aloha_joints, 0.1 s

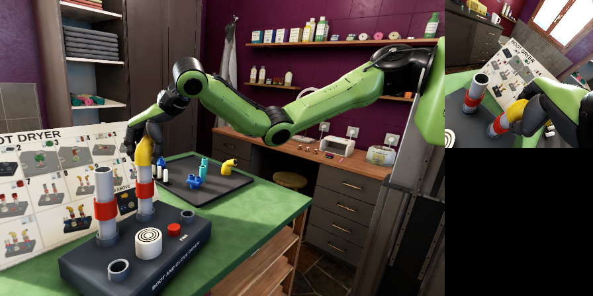R joints 45 37 72 -94 45, 586 -535 224, 1 -1 -100, 40 -92 2, 36, tips 16 21 124, 22 73 125, 4 71 125, -12 66 122. Torso joints 767. Base. Camera 867 -32 431, -71 -64 -30, -68 73 7
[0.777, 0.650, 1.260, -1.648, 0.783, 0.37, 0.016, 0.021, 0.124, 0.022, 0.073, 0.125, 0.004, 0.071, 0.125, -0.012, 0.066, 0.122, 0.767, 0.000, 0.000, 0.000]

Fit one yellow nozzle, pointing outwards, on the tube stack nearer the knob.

[0.776, 0.643, 1.230, -1.628, 0.782, 0.22, 0.019, 0.052, 0.114, 0.020, 0.052, 0.119, 0.005, 0.061, 0.122, -0.012, 0.065, 0.122, 0.767, 0.000, 0.000, 0.000]
